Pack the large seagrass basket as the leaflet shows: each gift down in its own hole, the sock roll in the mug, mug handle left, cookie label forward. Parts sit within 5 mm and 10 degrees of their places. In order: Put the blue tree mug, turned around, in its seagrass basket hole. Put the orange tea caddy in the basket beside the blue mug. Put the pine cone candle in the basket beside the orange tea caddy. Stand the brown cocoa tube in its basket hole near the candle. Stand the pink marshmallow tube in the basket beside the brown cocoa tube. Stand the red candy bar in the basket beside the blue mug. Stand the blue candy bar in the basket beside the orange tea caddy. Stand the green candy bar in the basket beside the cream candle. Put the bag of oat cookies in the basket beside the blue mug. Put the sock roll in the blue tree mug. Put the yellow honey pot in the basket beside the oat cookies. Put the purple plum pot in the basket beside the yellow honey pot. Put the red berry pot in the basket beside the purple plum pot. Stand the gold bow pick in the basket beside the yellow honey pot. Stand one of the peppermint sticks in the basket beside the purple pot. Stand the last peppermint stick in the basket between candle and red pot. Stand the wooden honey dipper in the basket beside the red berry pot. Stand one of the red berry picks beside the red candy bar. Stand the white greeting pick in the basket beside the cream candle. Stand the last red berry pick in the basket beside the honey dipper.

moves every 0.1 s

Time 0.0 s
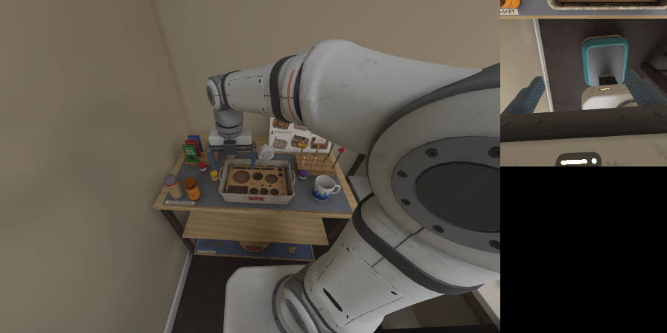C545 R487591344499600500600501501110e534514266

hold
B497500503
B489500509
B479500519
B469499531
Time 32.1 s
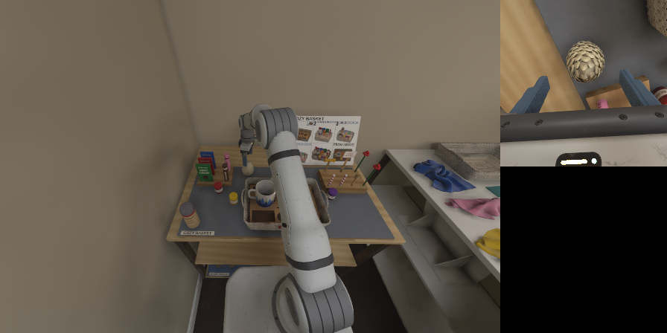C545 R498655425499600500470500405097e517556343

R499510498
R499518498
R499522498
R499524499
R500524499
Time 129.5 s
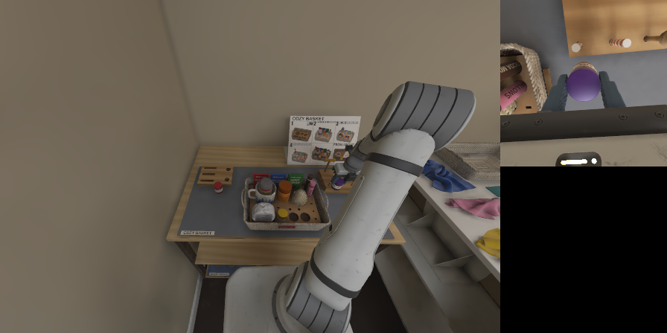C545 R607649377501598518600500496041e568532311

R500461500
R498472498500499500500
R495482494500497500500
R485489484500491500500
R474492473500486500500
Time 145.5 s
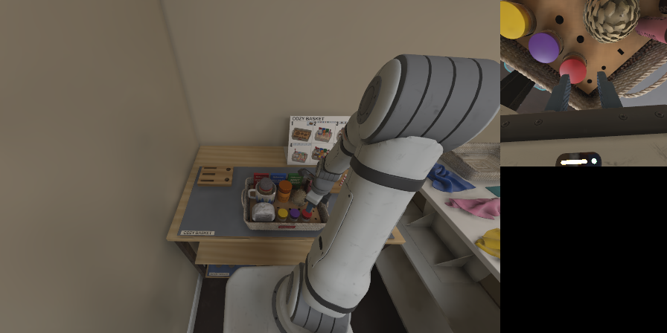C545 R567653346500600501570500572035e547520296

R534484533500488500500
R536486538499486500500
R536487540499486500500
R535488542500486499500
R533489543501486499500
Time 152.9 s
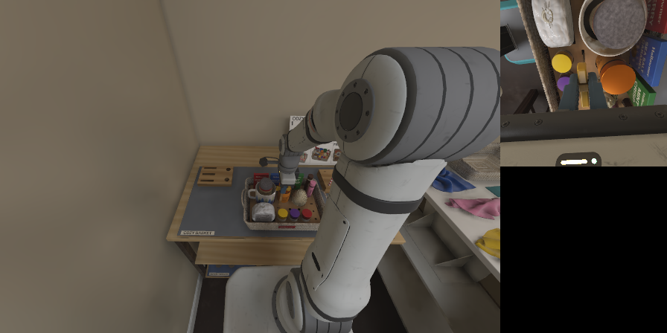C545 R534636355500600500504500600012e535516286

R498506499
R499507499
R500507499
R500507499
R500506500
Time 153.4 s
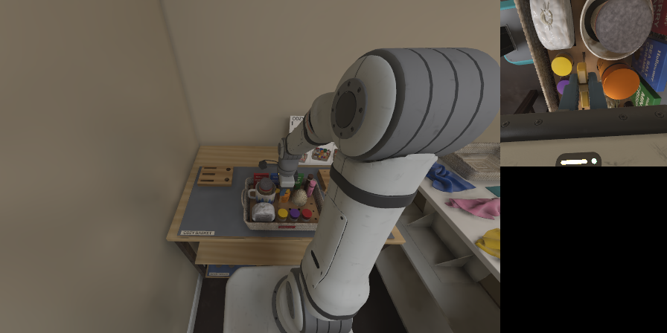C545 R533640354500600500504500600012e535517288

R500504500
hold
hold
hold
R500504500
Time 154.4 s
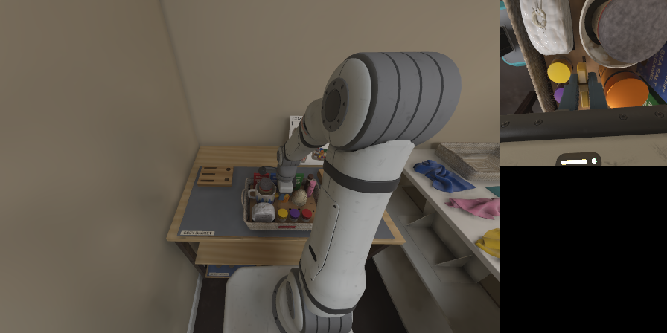C545 R533647354500600500504500600012e534519294

R500506500
R500504500500500500510
hold
hold
hold
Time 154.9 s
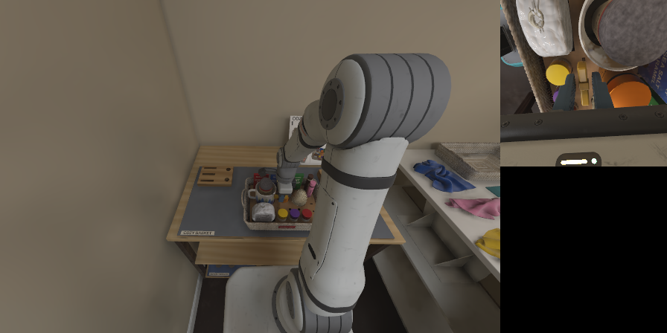C545 R533649354500600500504500600022e534519296

hold
hold
R500493500
R500486500
R501480500
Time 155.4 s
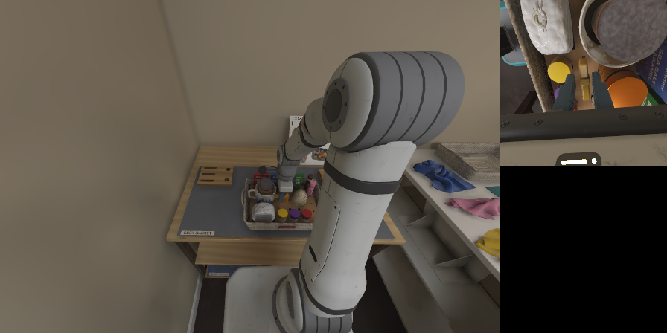C545 R533645354500600500504500600022e534518294

R504479502500500500508
R514481507
R526485513
R539490519
R547494522
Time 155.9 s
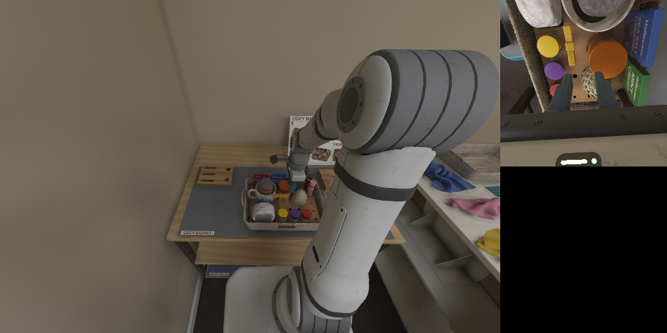C545 R544638359500600500504500600030e538517291

R551497524
R552499524
R552500525
R551501525
R551503525
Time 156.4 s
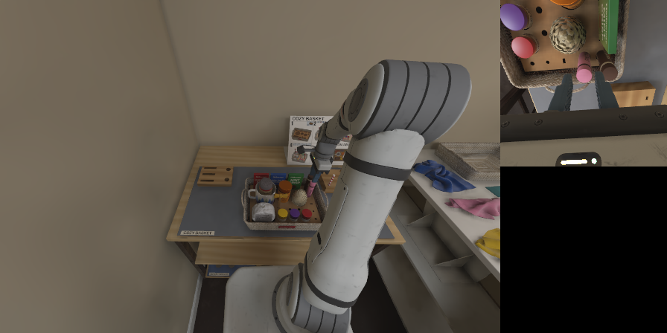C545 R573637373499600500504500600030e548522302

R551505524
R551506525
R550507524
R547510523
R542513520
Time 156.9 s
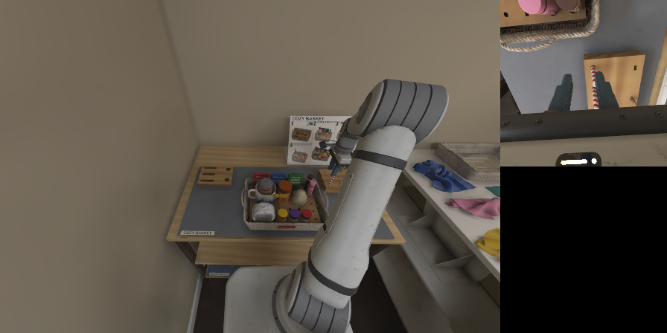C545 R597640384499600500504500600030e562532315

R529513514
R515512507
R505507503
hold
hold
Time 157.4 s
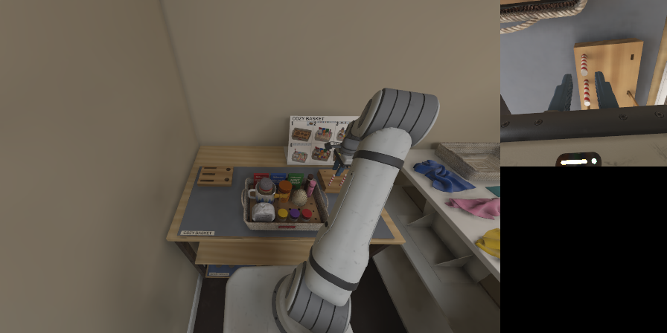C545 R606645388500600500504500600030e567537320

hold
R500505500
R500511500
R499518500
R499522500
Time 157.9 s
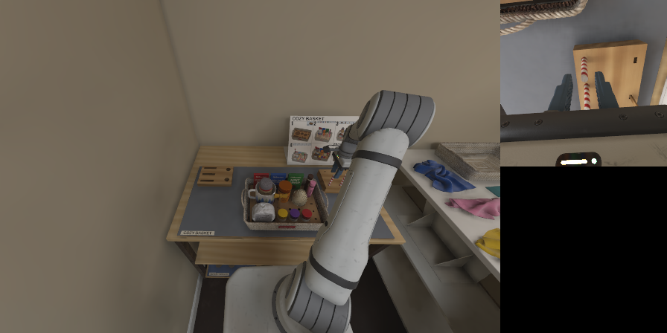C545 R605650388500600500504500600030e568539321

R500520500
R500514500
R500507500
hold
hold
R500500500500500500470
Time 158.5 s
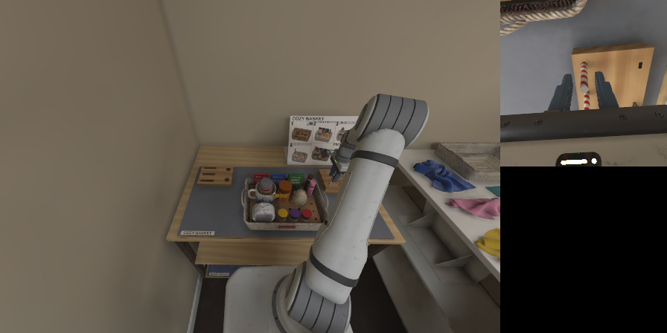C545 R605655388500600500504500600030e569541324

hold
hold
hold
hold
hold
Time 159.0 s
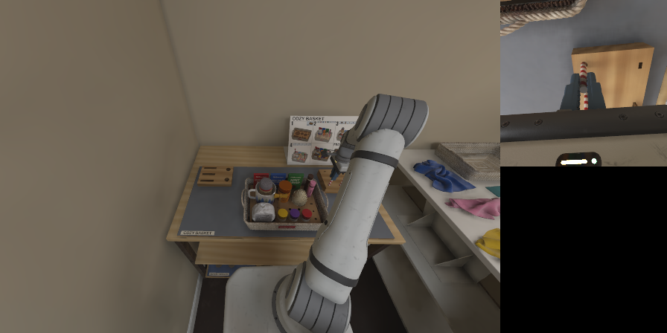C545 R605656388500600500504500600009e569541324

hold
hold
R500492500
R500484500
R500475500
R500470499
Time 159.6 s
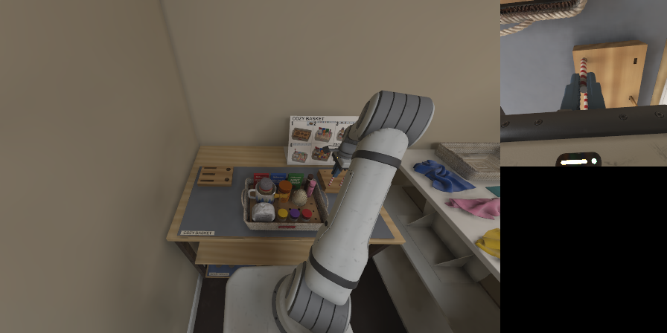C545 R605648388500600500504500600009e568539322

R500469499
R499471497
R495470488
R490468476
R482468465
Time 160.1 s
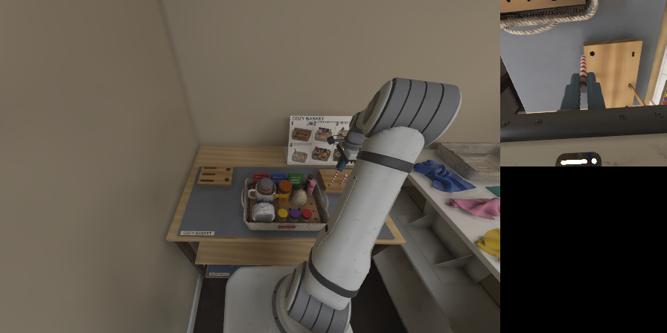C545 R603634382500600500504500600009e563531312

R474472459
R467476459
R463479461
R458483464
R454486467
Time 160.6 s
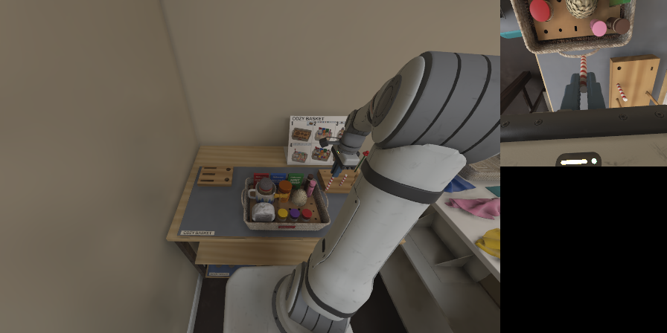C545 R585621362500600501504499600009e549518290

R450489472
R447493477
R444501484
R445510489
R451524495
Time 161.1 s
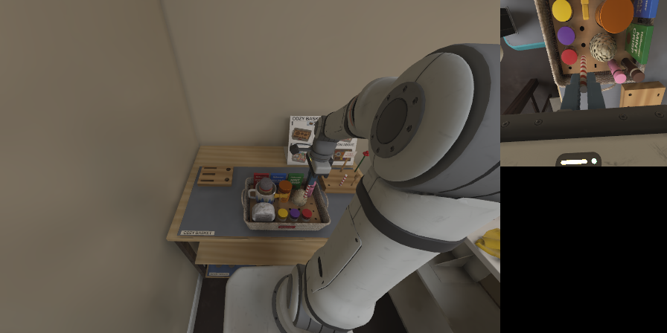C545 R555621352501600500504500600009e538514275

R461535499
R477540501
R490537501
R497529500
R499520500
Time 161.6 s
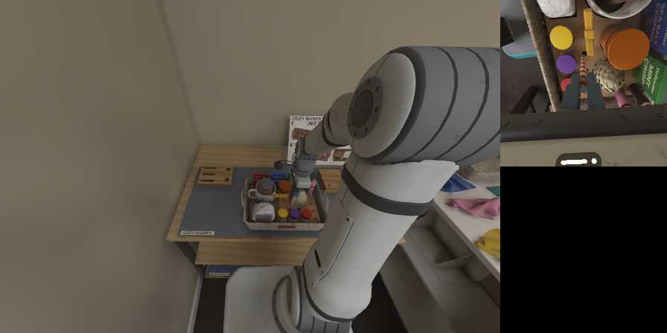C545 R547639352500600500504500600009e538516285

R500510500
R500503500
hold
hold
R500503501
R501506502
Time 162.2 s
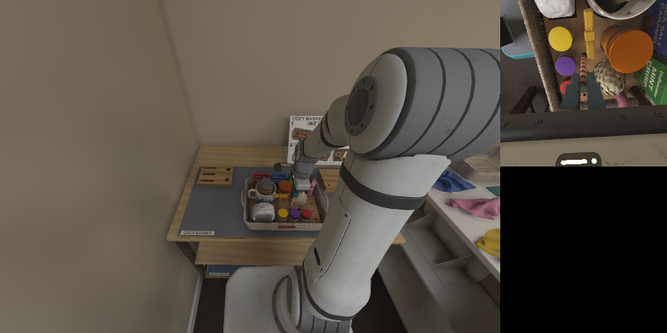C545 R547641352500600500504500600009e538517288

R501508502
R500508501
R500507500
R500506500
hold
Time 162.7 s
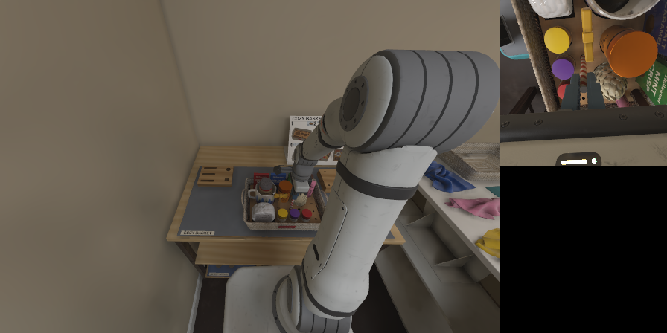C545 R547645353500600500504500600009e539518292

R500501499
hold
hold
R500504500
R500509500
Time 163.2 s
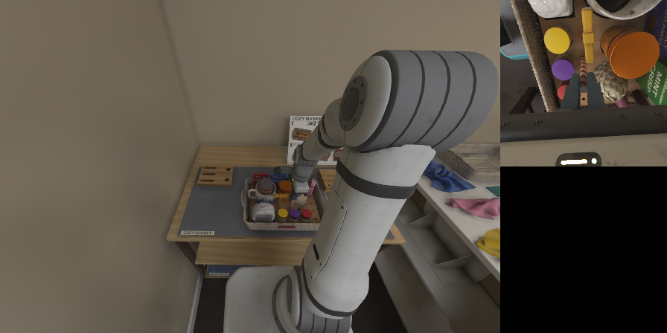C545 R547646352500600500504500600009e539518292

R500513500
R500515500
R500513500
R500510500
R500506500
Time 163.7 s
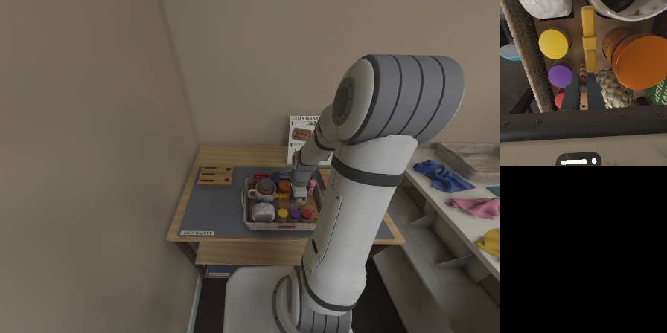C545 R547653352500600500504500600009e540520298

R500504500500500500510
hold
hold
hold
hold
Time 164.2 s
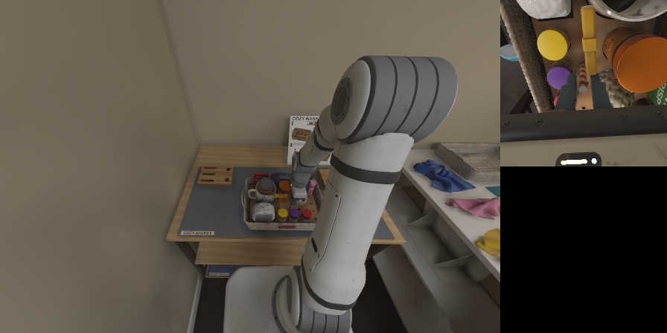C545 R547654352500600500504500600019e540520299

hold
hold
R500493500
R500485500
R500476500
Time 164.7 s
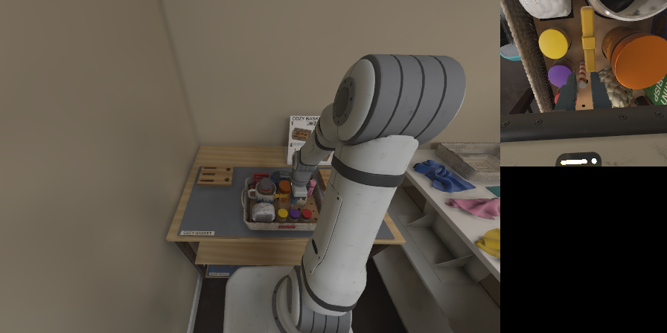C545 R547651352500600500504500600019e539519296

R500471500
R503475502
R509482504500500500512
R521488510500501500500
R534491517500502500500
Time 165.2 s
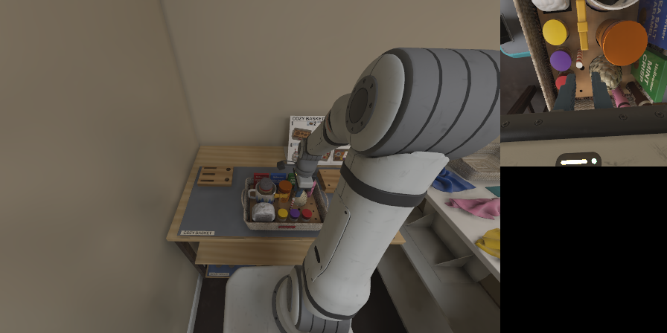C545 R551640354500600500504500600026e540517289

R543495521500502500500
R548498524500502500500
R550500525500503499500
R550501524500503499500
R550502524500503500500
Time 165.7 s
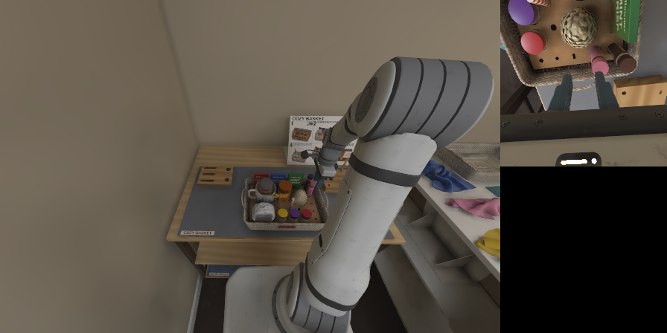C545 R576638366500600500509500600031e549521299

R550502524500503500500
R550503525500503499500
R550503525500502499500
R550504525500502499500
R549505524501503499500
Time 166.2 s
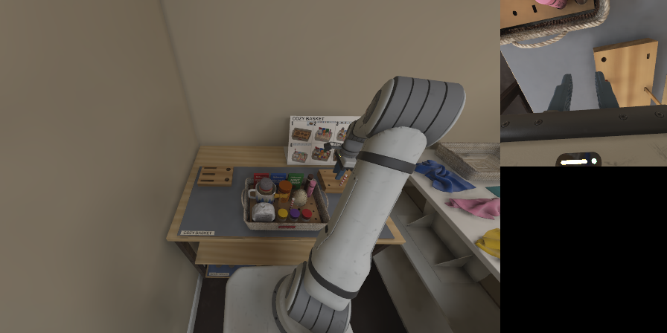C545 R603639379500600500513500599031e564531312

R545508522
R540509519500502500500
R528511514
R515511508
R505506503
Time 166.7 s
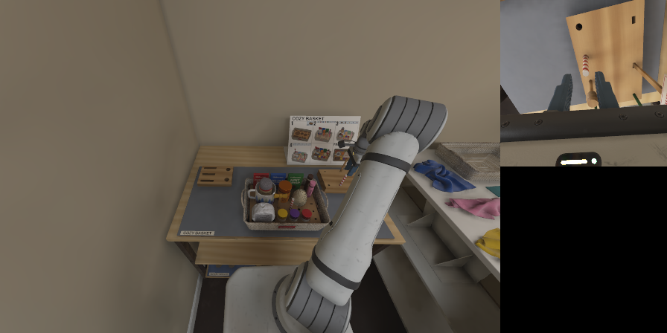C545 R620644387499600500516501599031e574541320

hold
hold
hold
R499505500
R499512500
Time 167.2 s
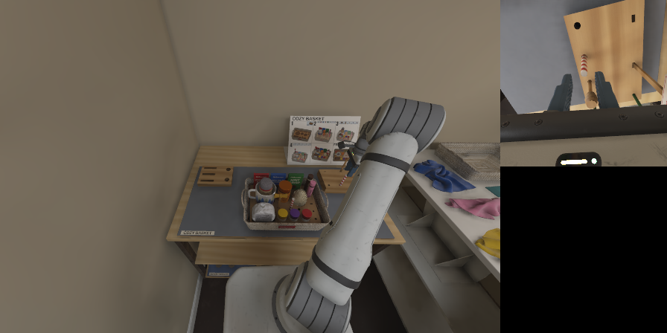C545 R621646387500600500516500599031e575542321

R499519500
R499522500
R500519500
R500515500
R500508500
